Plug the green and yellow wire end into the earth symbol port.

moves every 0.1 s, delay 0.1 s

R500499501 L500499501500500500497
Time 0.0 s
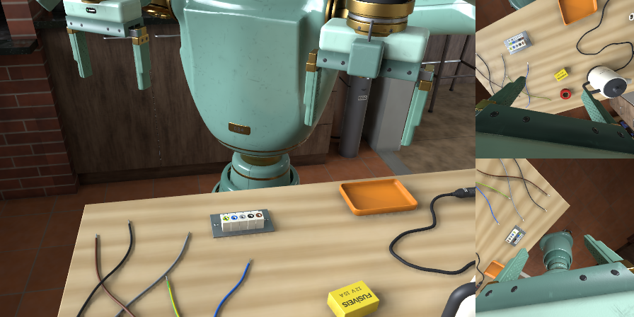C532 R450562409500600501410500543110e404512463 L538560362499600500590500457110e600528394

L497502500500503500500
L493506499500508500489
R500499500 L486513497499516500500
R500498500 L479519496499524501492
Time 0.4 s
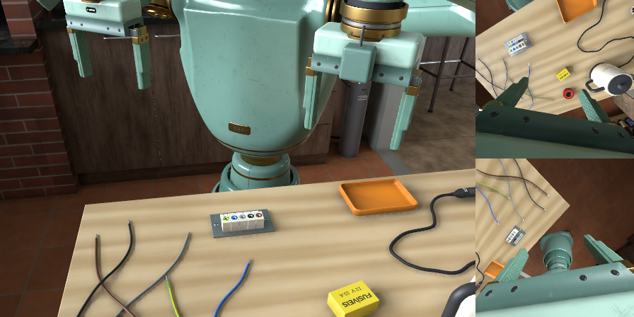C532 R450562409500600501410500543110e404512463 L535561362499600499586500449099e598529393

R500497500 L474524495499529501500
R500497501 L471526495499531501491
R500497501 L470526495499532501500
R500497501 L470526495499533502491
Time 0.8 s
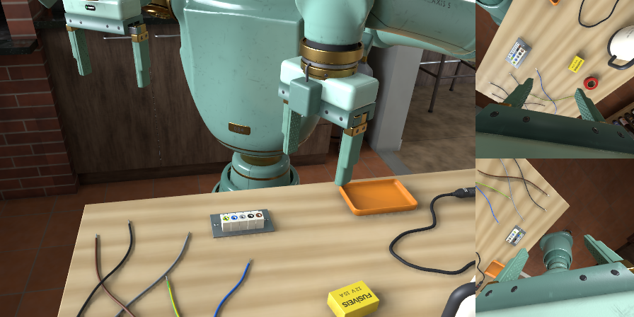C532 R450561409500600501410500543110e404512463 L523572359498600499556500417082e590537388

R501497501 L471526494500532502500e474530492
R501497501 L471527494500532501492e472531494
R500497500 L471526495499532501500e472530496
R500497500 L471526495499532502491
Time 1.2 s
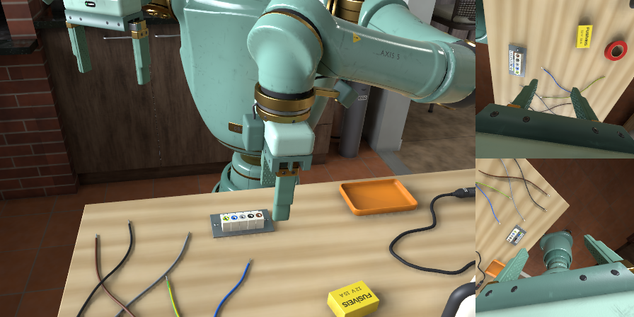C532 R450560409500600501410500543110e404511464 L510584357496600501509501400065e578549384

R500497501 L470526495499533502500
R500497501 L471526495500532502491
R500497501 L471526495500532501500
R501497501 L471526494499533501492
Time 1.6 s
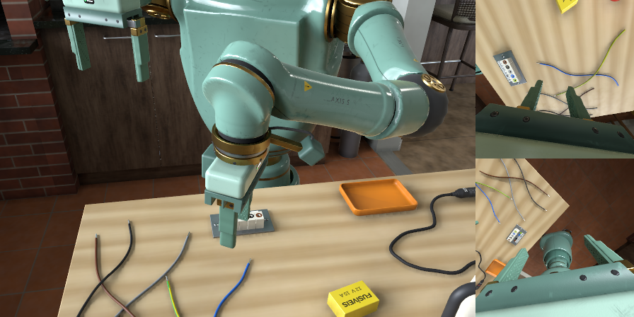C532 R450559409500600501410500543110e404511464 L497596354495600504460501408047e564561384

R501497501 L471526495499532502500
R500497500 L473526495500530502495
R500497500 L475525495500528501500
R500497501 L478523496500524501497
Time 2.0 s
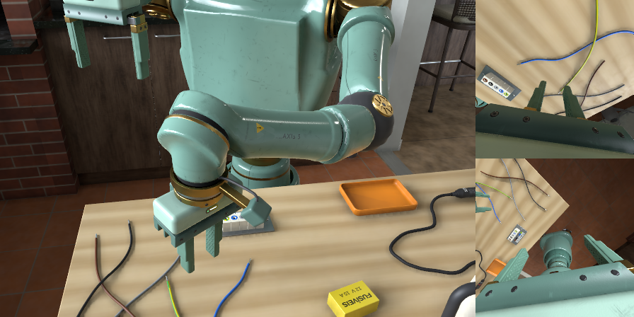C532 R450558408500600501410500543110e405510464 L485608352495600507422501437034e548570388

R500497501 L482521497499520501500
R501497501 L485519497499517501500
R501497501 L489514497499513500500
R500497500 L493508498499509500500
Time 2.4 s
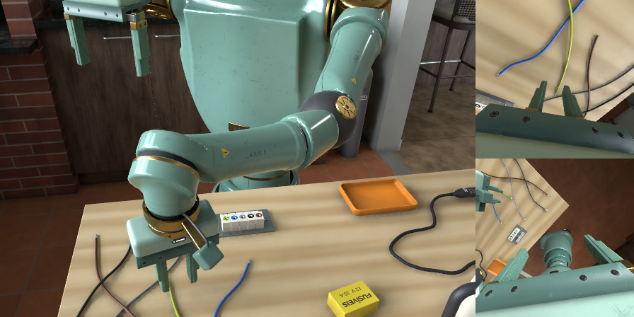C532 R450557409500600501410500543110e405510464 L477618351497600509407501463031e536571392

R500497500 L496503499
L499501499499501501500
hold
hold
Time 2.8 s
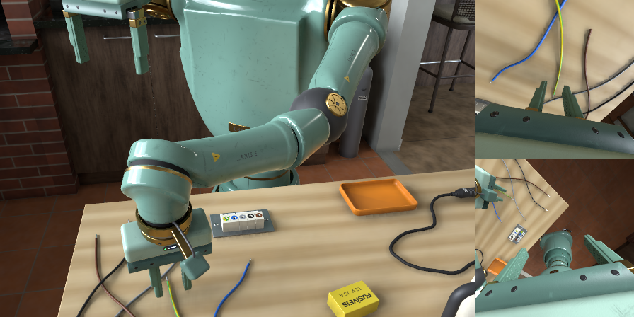C532 R450556408500600501410500543110e405509464 L476619350497600508405500468031e532570393

hold
L500499501
hold
R501499502
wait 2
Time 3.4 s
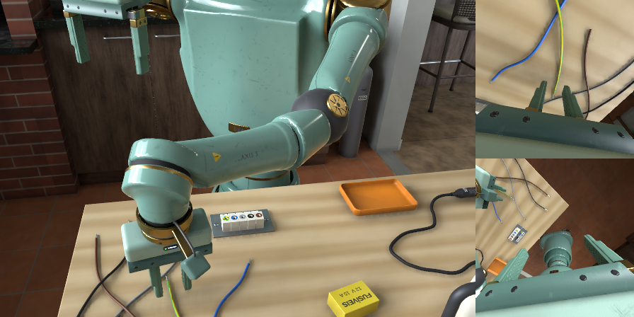C532 R450556409500600501410500543110e405509464 L476619350497600508405500468031e533571393

L500499500500500500495
L500500501
L499502503500500500495
L498503503
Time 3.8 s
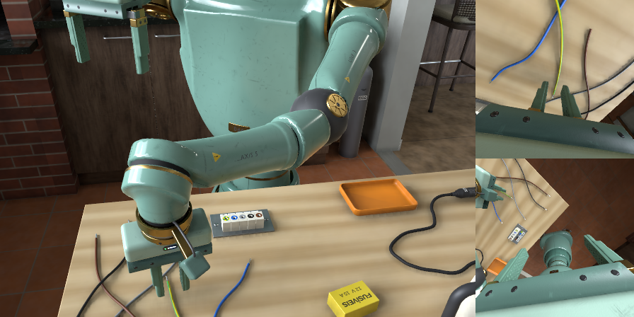C532 R450556409500600501410500543110e405509464 L476619351497600508405500468022e533570393

L498503503500500500496
L498503503
L498503503
L499503503
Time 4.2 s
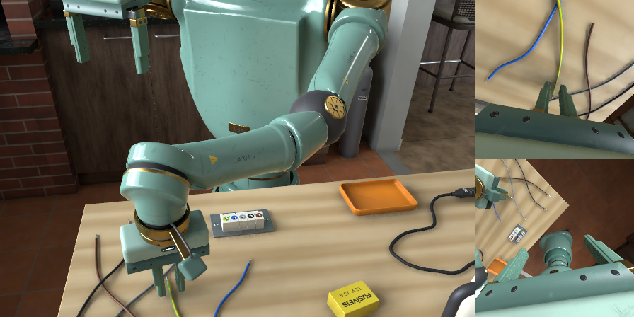C532 R450556409500600501410500543110e405509464 L475621352497600508405500468018e532571394

L499503502
L500502501
L500502501
L500502500
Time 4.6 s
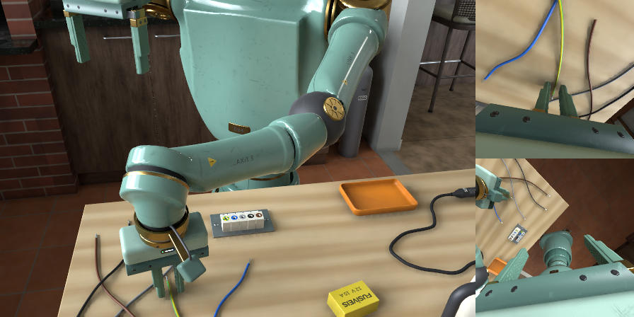C532 R450556409500600501410500543110e405509464 L474623352497600508405500468018e532572394

L500502500
L500501501
L501502501
L501502500
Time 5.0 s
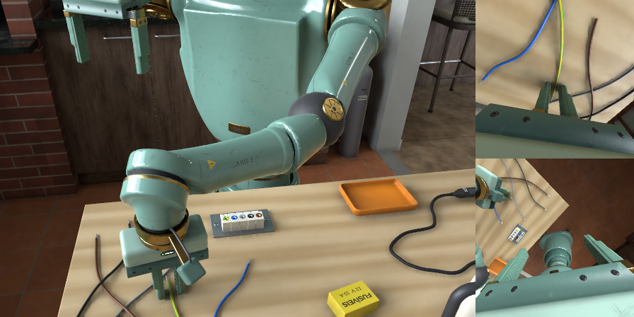C532 R450556409500600501410500543110e405509464 L474624352497600508405500468018e532573394

L500499500
hold
hold
L501499501
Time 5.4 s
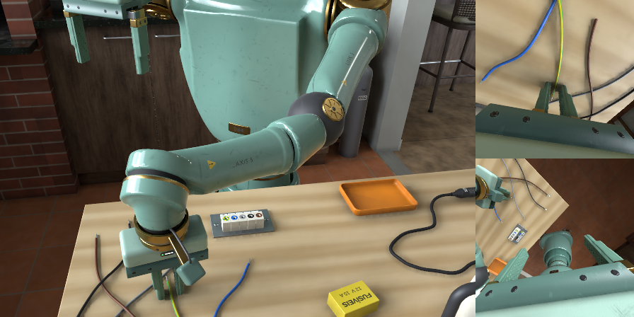C532 R450556409500600501410500543110e405509464 L474624352497600508405500468018e532573394

hold
hold
L500500501
L500501502500500500482
hold
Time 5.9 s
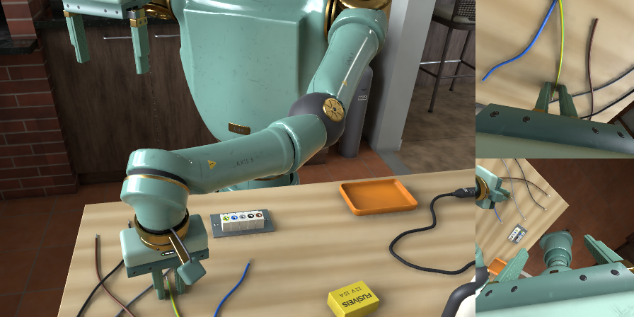C532 R450556409500600501410500543110e405509464 L474624352497600508405500468018e532573394

hold
hold
L500500501
L500497501499500499500
L500492501497501500500
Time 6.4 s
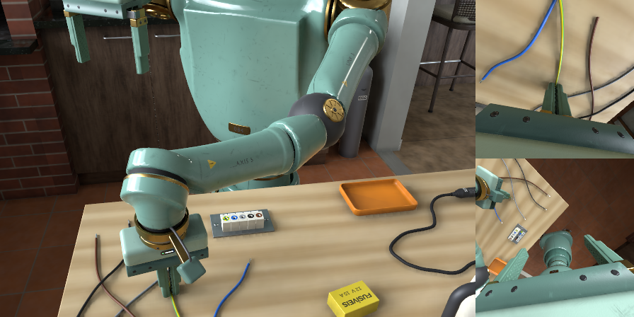C532 R450556409500600501410500543110e405509464 L474624353497600508405500468003e532573394

L501485501495502500500
L502481502492503500500
L502479504489504500500
L504479507486505500500
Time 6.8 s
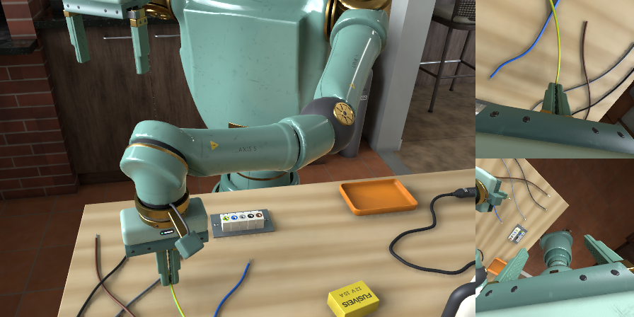C532 R450556409500600501410500543110e405509464 L474617353497600498404497472003e536574393

L505479508485505500500
L505480509485506500500
L506482510484506500500
L507486512484506500500
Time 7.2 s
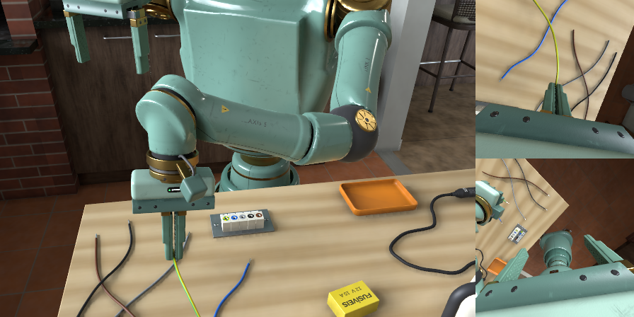C532 R450556409501600501410500543110e405509464 L476608357495596474402490482003e545577391

L508489514484506500500
L510492515484506500500
L510494515483506500500
L510494516483506500500
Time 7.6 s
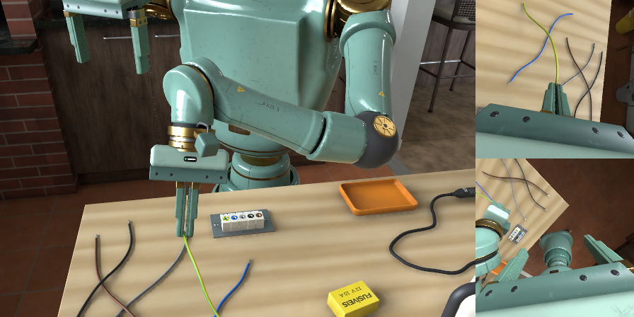C532 R450556409501600501410500543110e405509464 L480604363491587451401486494003e553580391

L510493516484505500500
L510493516484505500500
L510495516483506500500
L510497516483506500500
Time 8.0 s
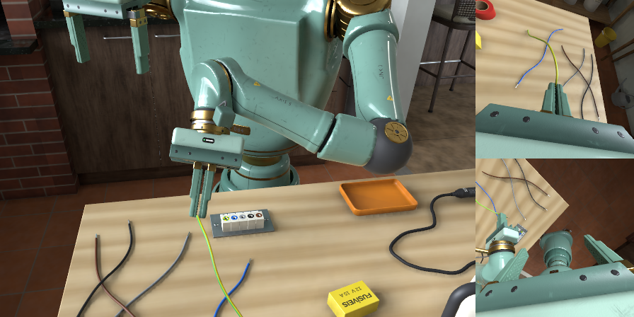C532 R450556409501600501410500543110e405509464 L485601370485572432401485506003e560583392

L509499516483506500500
L509501515484506500500
L509502515484505500500
L510502516483505500500
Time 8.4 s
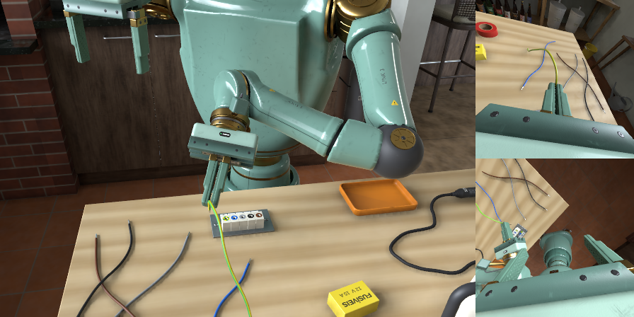C532 R450556409501600501410500543110e405509464 L489601376478552417402488518003e566586394

L509503516483506500500
L509503516484506500500
L508504514485505500500
L507506512486505500500
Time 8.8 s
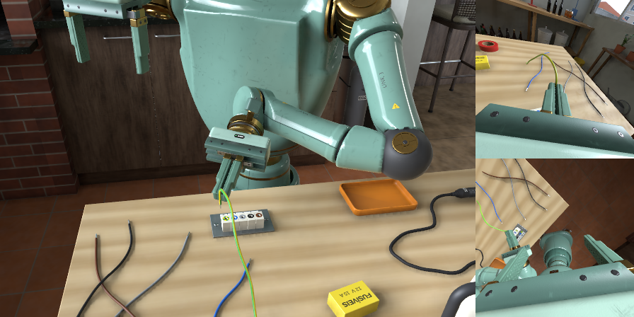C532 R450556409500600501410500543110e405509464 L493602383471530409404494529003e571588395

L505508510488505500500
L503509507490504500500
L502508504493502500500
L501505503496501500500
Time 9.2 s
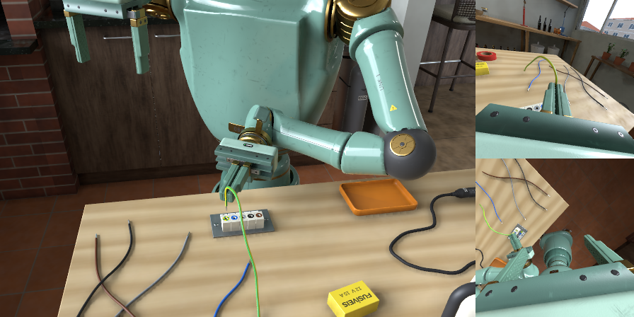C532 R450556409500600501410500543110e405509464 L495606387465514407407500536003e572588395

hold
hold
L500500500
hold
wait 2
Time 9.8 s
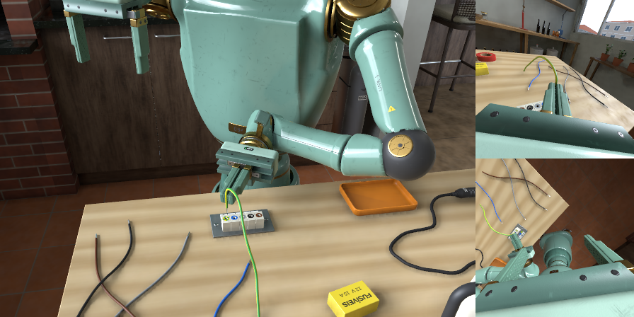C532 R450556409500600501410500543110e405509464 L495607387464512407407500536003e572589396

L500502500
L499504499
L499504499
L500504500
L500504500
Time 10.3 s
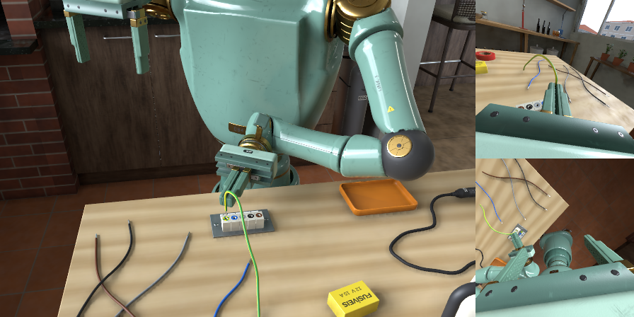C532 R450556409500600501410500543110e405509464 L495609387464512407407500536003e572589396

L500503500
L500503501
L500503501
L501503501
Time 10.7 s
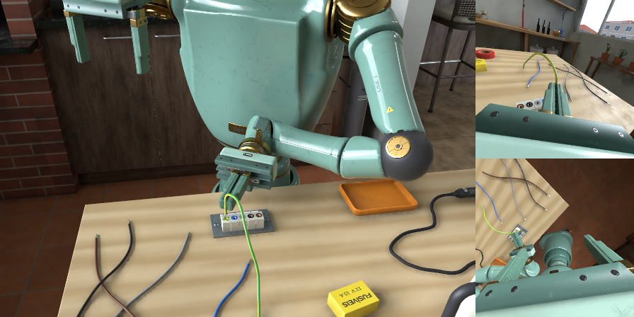C532 R450556409500600501410500543110e405509464 L495610387464512407407501536003e572589396

L501504501
L500505500
L500505500
L500505500
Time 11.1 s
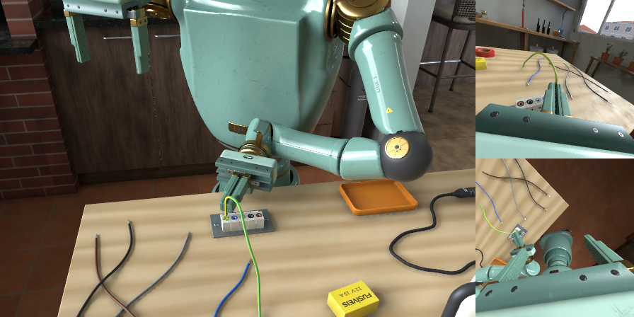C532 R450556409500600501410500543110e405509464 L495612387464511407407500536003e572590396

L500506501
L501505501
L500504501
L500503500
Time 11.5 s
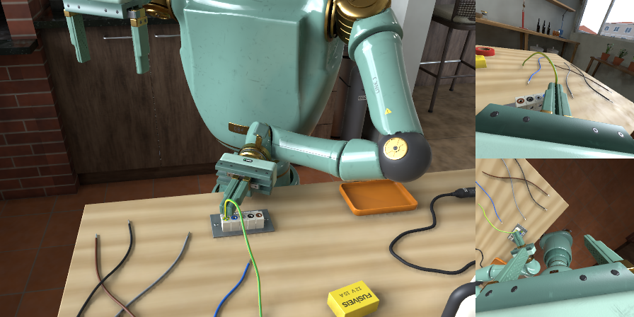C532 R450556409500600501410500543110e405509464 L495614387464511407407500536003e572590397

hold
hold
L500499500e498497498
L500498500
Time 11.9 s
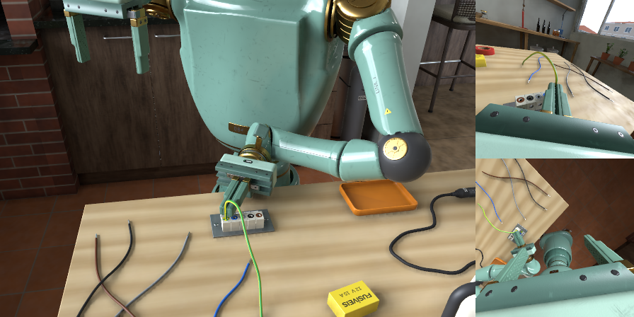C532 R450556409500600501410500543110e405509464 L495614387464511407407500536003e571591397

L500497500
hold
hold
hold
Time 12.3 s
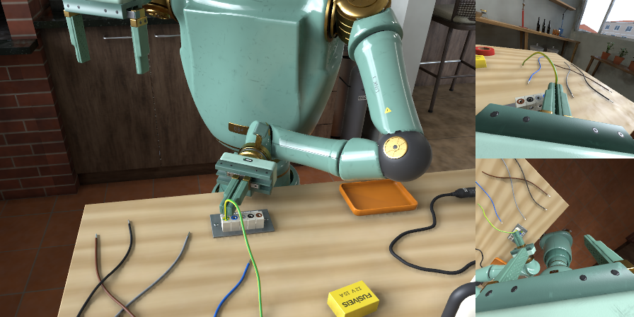C532 R450556409500600501410500543110e405509464 L495613387464512407407500536003e571590396

hold
L500498501
hold
L500498500
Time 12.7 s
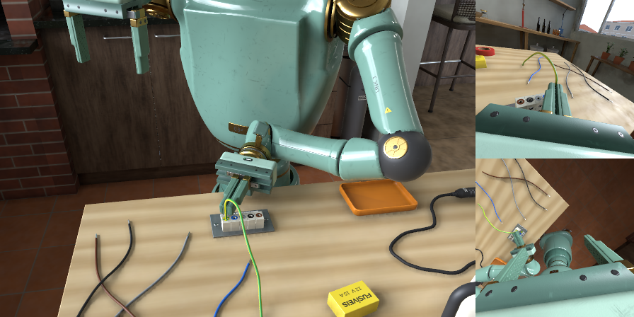C532 R450556409500600501410500543110e405509464 L495613387464512407407501536003e571590396

hold
hold
hold
L500499501500500500517
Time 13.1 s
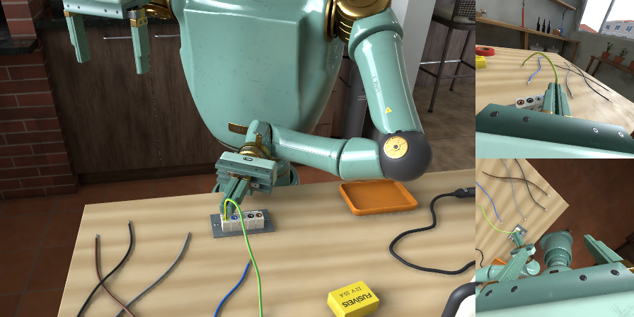C532 R450556409500600501410500543110e405509464 L495613387464512407407501536003e571589396

hold
hold
hold
L501499502500500500505
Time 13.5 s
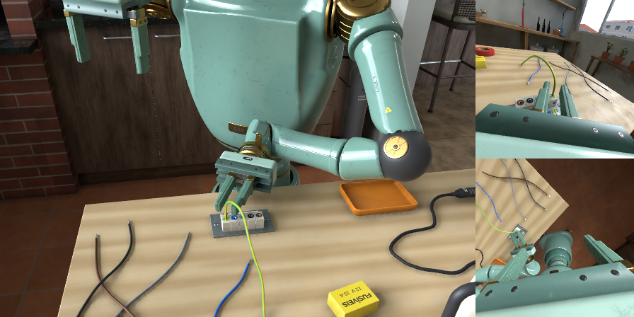C532 R450556409500600501410500543110e405509464 L495613387464512407407501536020e571589396

L502497505
L506493508500501500511
L513490512
L521490515499503501507
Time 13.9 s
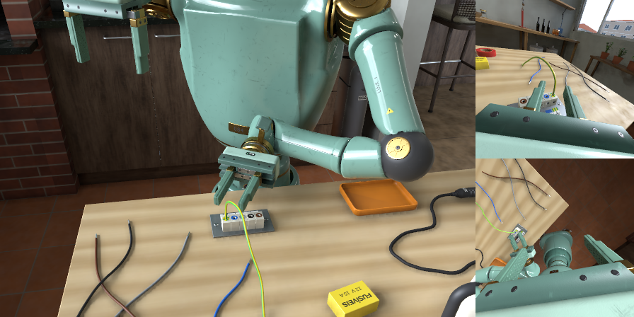C532 R450556409500600501410500543110e405509464 L497610390463512408407500537036e572590397

L528490515499505501500
L527491512500505500500
L520494508500503500500
L512497504500502500500
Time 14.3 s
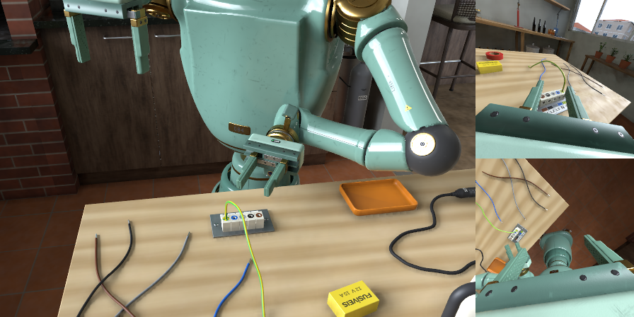C532 R450556409500600501410500543110e405509464 L508607396457512410410500543043e583587397

hold
L500499500499500500503
hold
hold
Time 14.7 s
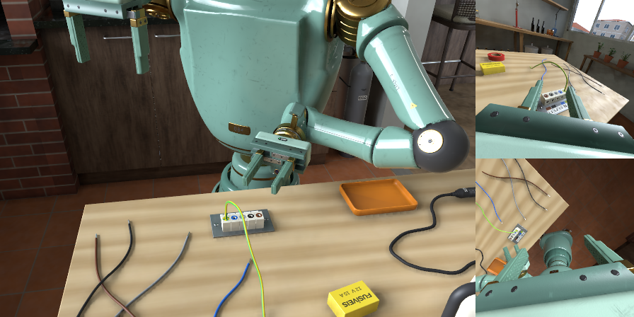C532 R450556409500600501410500543110e405509464 L509606396456512411410500544046e586585397

hold
hold
hold
hold
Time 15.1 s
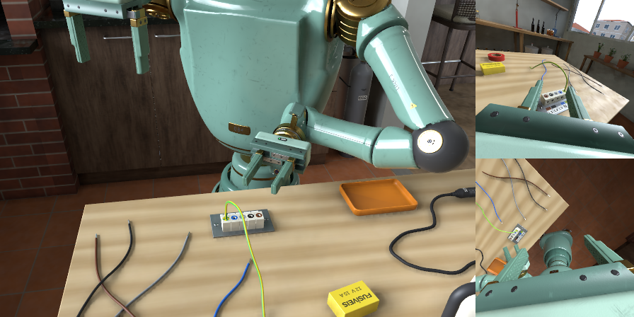C532 R450556409500600501410500543110e405509464 L509606396456512411410500544046e586585397

hold
hold
hold
hold
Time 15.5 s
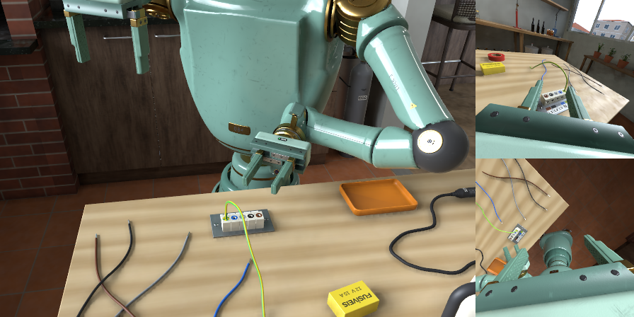C532 R450556409500600501410500543110e405509464 L509606396456512411410500544046e586585397

done
